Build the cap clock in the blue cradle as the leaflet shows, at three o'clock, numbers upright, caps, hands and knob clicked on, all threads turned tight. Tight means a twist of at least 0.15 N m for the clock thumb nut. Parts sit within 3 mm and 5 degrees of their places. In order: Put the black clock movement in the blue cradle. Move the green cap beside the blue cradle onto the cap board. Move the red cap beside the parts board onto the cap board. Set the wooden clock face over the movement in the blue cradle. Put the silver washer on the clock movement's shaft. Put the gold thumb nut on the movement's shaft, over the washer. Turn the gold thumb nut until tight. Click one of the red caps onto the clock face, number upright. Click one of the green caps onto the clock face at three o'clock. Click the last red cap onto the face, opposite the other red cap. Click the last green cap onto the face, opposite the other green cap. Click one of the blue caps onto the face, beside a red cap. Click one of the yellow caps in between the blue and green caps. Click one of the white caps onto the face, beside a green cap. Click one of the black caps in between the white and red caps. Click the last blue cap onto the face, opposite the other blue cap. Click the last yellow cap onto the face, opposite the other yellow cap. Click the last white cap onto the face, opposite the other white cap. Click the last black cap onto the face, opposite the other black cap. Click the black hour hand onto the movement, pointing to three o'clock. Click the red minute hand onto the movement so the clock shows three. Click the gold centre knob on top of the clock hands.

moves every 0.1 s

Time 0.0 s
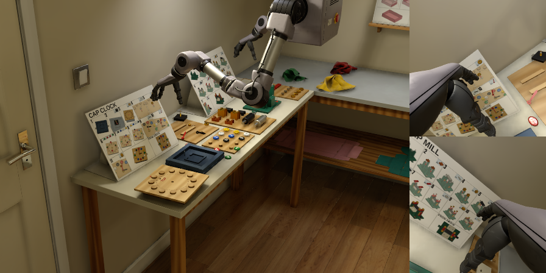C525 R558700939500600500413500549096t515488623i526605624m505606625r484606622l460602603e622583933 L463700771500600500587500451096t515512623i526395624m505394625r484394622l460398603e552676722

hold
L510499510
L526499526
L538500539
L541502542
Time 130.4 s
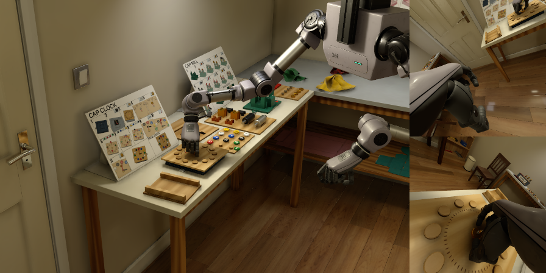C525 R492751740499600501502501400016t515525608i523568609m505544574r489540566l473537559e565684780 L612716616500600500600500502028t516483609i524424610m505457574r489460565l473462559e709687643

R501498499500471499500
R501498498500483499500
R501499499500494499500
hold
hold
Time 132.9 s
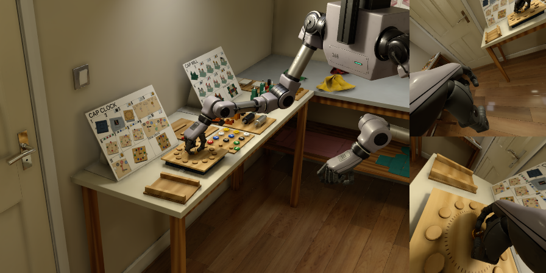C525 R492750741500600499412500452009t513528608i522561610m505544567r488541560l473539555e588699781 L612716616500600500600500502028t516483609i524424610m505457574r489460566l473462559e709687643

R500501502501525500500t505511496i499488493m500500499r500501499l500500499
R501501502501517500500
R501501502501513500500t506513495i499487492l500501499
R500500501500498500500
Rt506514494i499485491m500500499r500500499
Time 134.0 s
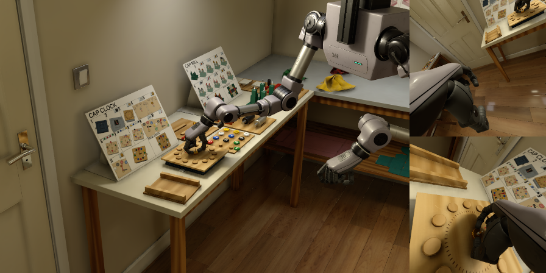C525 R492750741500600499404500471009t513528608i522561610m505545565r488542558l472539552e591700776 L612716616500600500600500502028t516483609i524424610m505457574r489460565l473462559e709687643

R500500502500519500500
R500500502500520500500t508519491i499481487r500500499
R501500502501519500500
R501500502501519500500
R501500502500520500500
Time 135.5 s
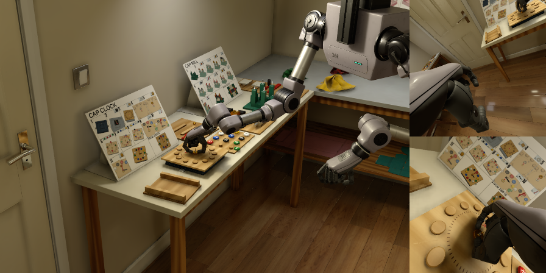C525 R492750740500600499406500535008t512529608i522560610m505545563r488543556l472540551e591698764 L611716616500600500600500501028t516483609i524424610m505457574r489460565l473462559e709687643

hold
R500500501
hold
Rt510519491i499480486
hold
R500500501
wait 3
Rt507515494i499485490
R501500502t503505498i500494497
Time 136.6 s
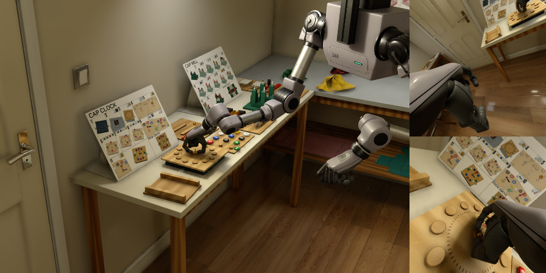C525 R492750740500600499406500535008t514529609i522560610m505545563r488543555l472540551e591697764 L612716616500600500600500502028t516483609i524424610m505457574r489460565l473462559e709687643

R502500504t500499500i500501500
hold
R502500504t499498500i500501500
Ri500501500
Rt500496500i500503500
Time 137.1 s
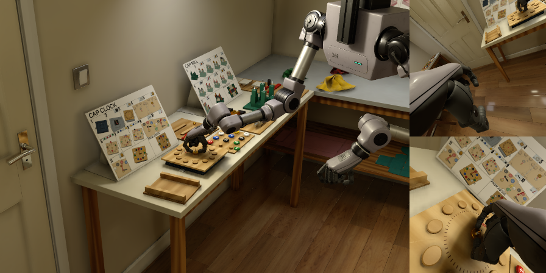C525 R492750741500600499406500535011t513527609i522562610m505545563r488543555l472540551e591698765 L612716616500600500600500501028t516483609i524424610m505457574r489460565l473462559e709687643

Rt501494500i501509499m500499503r500499503l500499502
Rt502496500i501507500m500499507r500499505l500499504
Rt501499500i500504500m500498507r500499506l500499504
Rt501501500m500500506r500499506l500499505
Rm500500505r500499505l500499504
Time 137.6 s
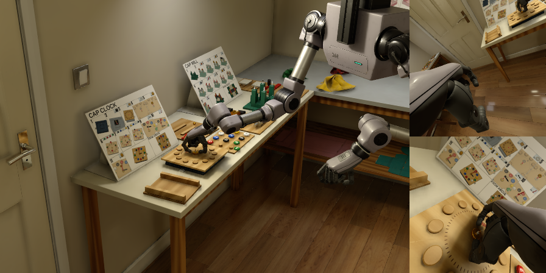C525 R492750741500600499406500535017t515524609i523569610m505543571r489541563l473539556e591698764 L612716616500600500600500502028t516483609i524424610m505457574r489460565l473462559e709687643

Rr500499504l500499504
hold
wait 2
R500499501m500500501
R501492505500494500500
R504485510500486500500t500499500i500501500
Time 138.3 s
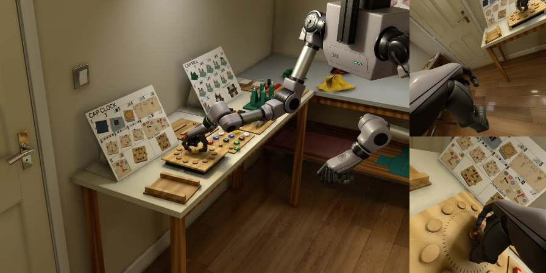C525 R493748742500600499404500529017t515524609i523569610m505543574r489540566l473538559e592698766 L612716616500600500600500501028t516483609i524424610m505457574r489460566l473462559e709687643

R507486517500477500500
R509493522501470499500t500498500
R510497525500467499500i500501500
R510497525500466500500
R510499525499466500500t500498500i500502500
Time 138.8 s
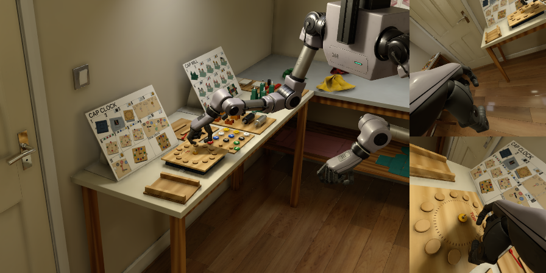C525 R498744754500600501403500474020t515522609i523571610m505543575r489540566l473538559e597702787 L612716616500600500600500501028t516483609i524424610m505457574r489460566l473462559e709687643

R510500524499466500500t500499500
R510500525499466500500t500499500
R510501525499467499500
R510502525500466499500
R509503525500466499500
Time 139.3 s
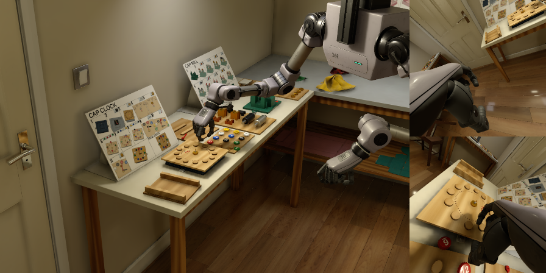C525 R503745767499600501437501422022t515521609i523572610m505543575r489540566l473538559e593695814 L612716616500600500600500501028t516483609i524424610m505457574r489460565l473462559e709687643

R509504526499466499500
R510507526499467499500
R510512525499467499500
R509516523499469499500
R505513514499481499500
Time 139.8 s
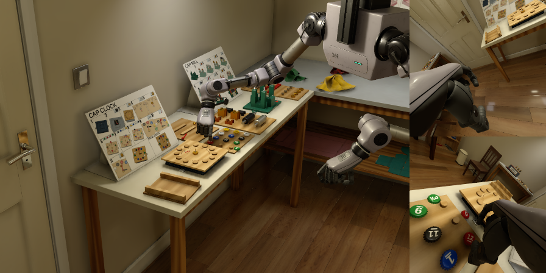C525 R508751779499600500490500400022t515521609i523572610m505543575r489540566l473538559e584686825 L612716616500600500600500502028t516483609i524424610m505457574r489460565l473462559e709687643

R502508506500493499500
R501504501
R500502500
hold
hold
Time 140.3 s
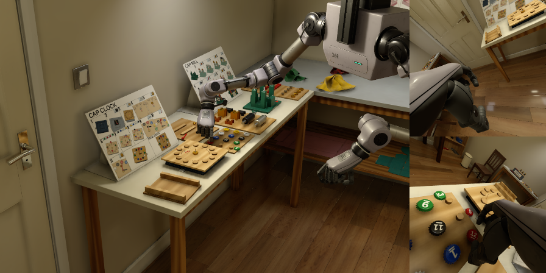C525 R508752780500600500493500400022t515521609i523572610m505543575r489540566l473538559e583686823 L612716616500600500600500502028t516483609i524424610m505457574r489460565l473462559e709687643

R500504499
R500508499
R500510499
R500509499t501502500i500498500
R500506499t500505500i499494500
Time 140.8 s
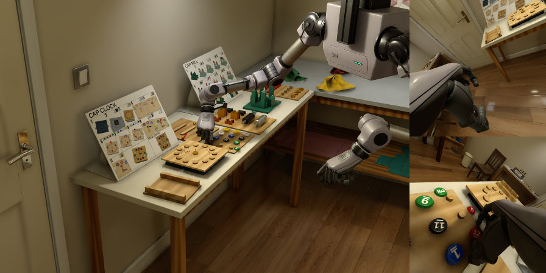C525 R508756779500600500492500400021t515521609i523572610m505543575r489540566l473538559e583687821 L612716616500600500600500502028t516483609i524424610m505457574r489460566l473462559e709687643

Rt500505500
Ri500494500
Ri499494500
R500500501t500499500i500497500
Rt501500499i500497498m500500499
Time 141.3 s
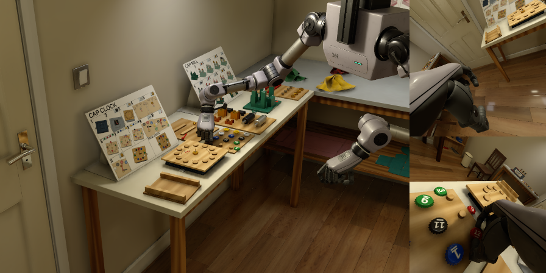C525 R508756779500600500492500400014t515525609i522564611m505543575r489540566l473538559e583687820 L612716616500600500600500502028t516483609i524424610m505457574r489460565l473462559e709687643

Rt501502498i500497497m500500497r500500498l500500498
Rt501504499i500495498r500500497
Rt500505499m500500497l500500497
Rt500505498i499494498m500500497r500500497
Rt500505498i500495498m500500497r500500497l500500498
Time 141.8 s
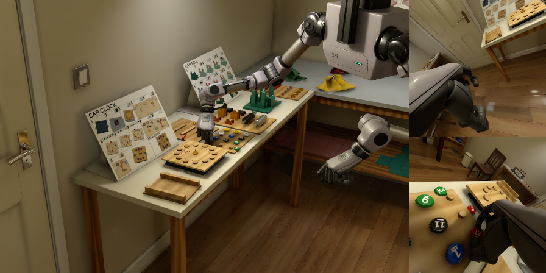C525 R508756780500600500492500400013t515525609i522563610m505543570r489540563l473538556e583687820 L612716616500600500600500502028t516483609i524424610m505457574r489460565l473462559e709687643

Rt501506498i500494497m500500497l500500498
Rt501504499i500495499m500500497r500500497l500500498
Ri500495498m500500497r500501498l500501498
Rt500505498i499494498m500500497r500501498l500501498
Rt500506498i499493497r500501498l500501498
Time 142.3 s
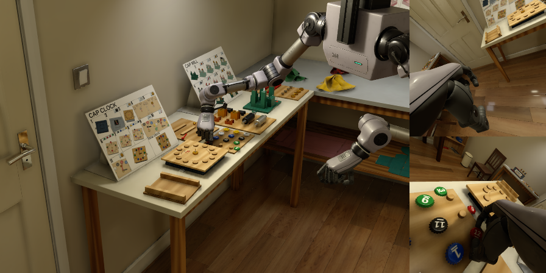C525 R508756780500600500492500400013t515526609i522564610m505543565r488541558l473539553e583687820 L612716616500600500600500502028t516483609i524424610m505457574r489460566l473462559e709687643

R500500500t500507497m500501498r500501498
R499498499500501501500t501508497i499492496l500501499
R496487497500506501500t501507497m500501498r500501499l500501499
R493477495500512500500t502504499i500495498m500501499r500501499
R488478491500521500500
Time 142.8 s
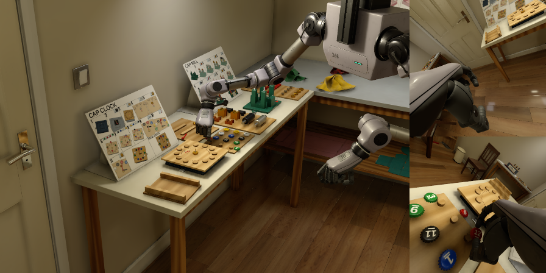C525 R506750778500600501479500402013t515526609i522564610m505545563r488543556l472540551e584686823 L611716616500600500600500501028t516483609i524424610m505457574r489460565l473462559e709687643

R484485487500529500500m500500501r500500501l500500501
R483490484499533500500t501504498
R482492483499534500500t500505497i499494497
R482494484500534500500t500506498l500500499
R481496484500535501500t501507497i500493496m500500499r500500499
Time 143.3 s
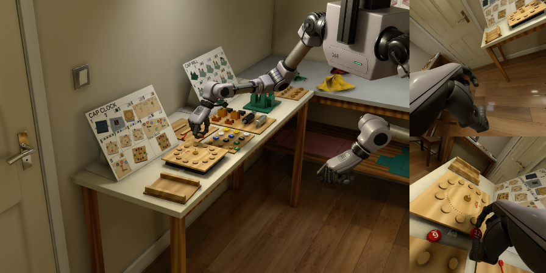C525 R497745770501600500428500431013t515526609i522563610m505545564r488543557l472540552e588692817 L612716616500600500600500502028t516483609i524424610m505457574r489460566l473462559e709687643

R481497484501535501500t501508497i499492496
R481498484501535501500i499491496
R481498483501534501500
R482500484501534500500
R482500484501534500500
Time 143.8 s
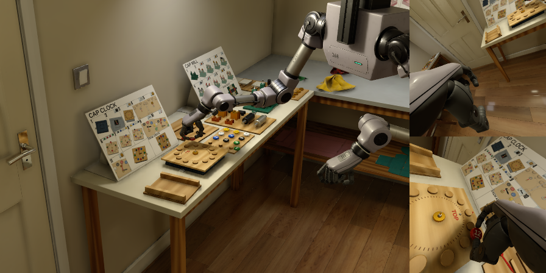C525 R487744762500600499401500488013t514526609i522563610m505545563r488542556l472540551e588698794 L612716616500600500600500502028t516483609i524424610m505457574r489460566l473462559e709687643

R481501484501535501500
R482502483501534501500
R482503483501534500500
R482506484501533500500
R483508485501531500500
